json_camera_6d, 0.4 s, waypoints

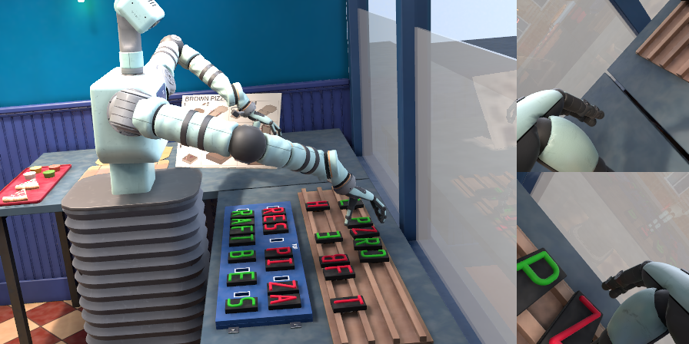R 293 135 1774, 8 95 30, 99 -12 9, 81, tips 13 -9 104, 18 88 105, 4 88 105. L 25 -112 2293, 9 95 30, -100 9 1, 81, tips 13 9 104, 18 -87 105, 3 -89 105. Base. Camera 743, -8 -95 -30
{"right": {"position": [0.293, 0.135, 1.774], "rotation": [-0.119, -0.291, 0.949, 0.989, -0.115, 0.089], "gripper": 0.081, "thumb": [0.013, -0.009, 0.104], "index": [0.018, 0.088, 0.105], "middle": [0.004, 0.088, 0.105]}, "left": {"position": [0.025, -0.112, 2.293], "rotation": [0.021, 0.303, -0.953, -0.996, 0.089, 0.006], "gripper": 0.081, "thumb": [0.013, 0.009, 0.104], "index": [0.018, -0.087, 0.105], "middle": [0.003, -0.089, 0.105]}, "base": [0.000, 0.000, 0.000]}

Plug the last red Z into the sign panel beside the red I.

{"right": {"position": [0.295, 0.160, 1.783], "rotation": [-0.119, -0.291, 0.949, 0.989, -0.115, 0.089], "gripper": 0.081, "thumb": [0.013, -0.008, 0.104], "index": [0.018, 0.086, 0.105], "middle": [0.004, 0.086, 0.105]}, "left": {"position": [0.025, -0.112, 2.293], "rotation": [0.021, 0.303, -0.953, -0.996, 0.089, 0.007], "gripper": 0.081, "thumb": [0.013, 0.009, 0.104], "index": [0.018, -0.088, 0.105], "middle": [0.004, -0.089, 0.105]}, "base": [0.000, 0.000, 0.000]}
